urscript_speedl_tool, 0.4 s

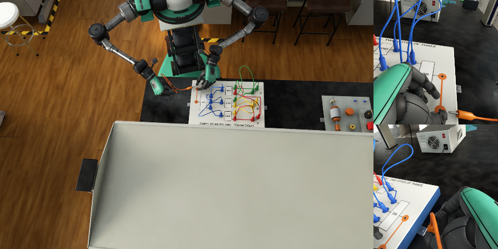R -177 1285 750, 74 67 7, 9 0 -100, 2, tips 16 33 124, 16 55 125, 7 45 63, -10 43 56, -22 42 51. L -41 1329 802, -64 74 -24, -31 4 95, 10, tips 15 -29 124, 15 -65 126, 6 -43 74, -10 -40 66, -21 -39 59. Base. Camera 1396, -8 92 39, 100 8 0

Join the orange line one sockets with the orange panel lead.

speedl(in_tool([0.000, 0.000, 0.000, 0.00, 0.00, 0.00]), a=5) # right
rq_move(255) # right
set_thumb([-0.003, 0.001, 0.000]) # right
set_index([0.000, 0.000, 0.000]) # right
set_middle([0.000, 0.000, 0.000]) # right
set_ring([0.000, 0.000, 0.000]) # right
set_little([0.000, 0.000, 0.000]) # right
speedl(in_tool([0.013, 0.001, -0.010, 0.00, -0.12, 0.00]), a=5) # left
rq_move(229) # left
set_thumb([0.000, 0.000, 0.000]) # left
set_index([0.000, 0.000, 0.000]) # left
set_middle([0.000, 0.000, 0.000]) # left
set_ring([0.000, 0.000, 0.000]) # left
set_little([0.000, 0.000, 0.000]) # left
set_base([0.000, 0.000, 0.000])
